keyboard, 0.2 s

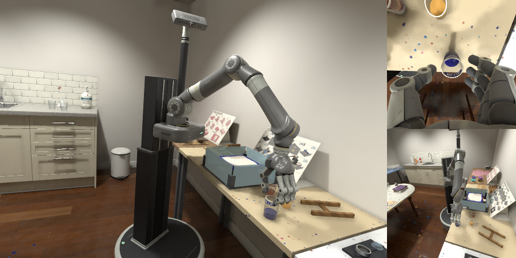R 375 410 827, 1 100 -2, 39 -2 -92, 71, tips 0 -48 176, 30 46 178, 0 46 178, -30 46 178. Base. Camera 516, 2 20 98, 99 -10 0

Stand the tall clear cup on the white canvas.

> f15 s1
